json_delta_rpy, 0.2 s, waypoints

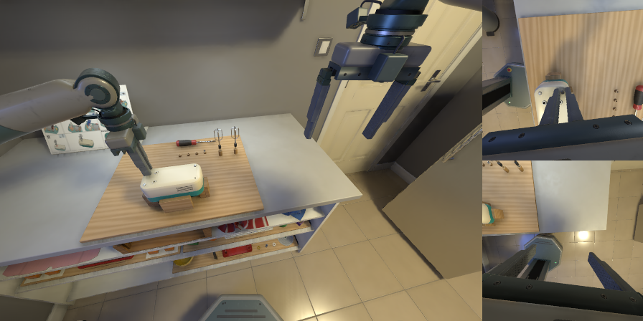R 451 -224 1194, 0 0 -100, 0 -100 0, 128. L 504 313 1013, 0 0 -100, 96 28 0, 15. Base. Camera 138 1 1400, 73 0 -69, 0 -100 0

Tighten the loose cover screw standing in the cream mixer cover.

{"right": {"position": {"x": -0.1, "y": -0.2, "z": 0.0}, "rotation": {"roll": 0.0, "pitch": -0.1, "yaw": 0.0}}, "left": {"position": {"x": 0.0, "y": 0.4, "z": 0.0}, "rotation": {"roll": 0.0, "pitch": -0.4, "yaw": -10.5}, "grip": 0.00}}
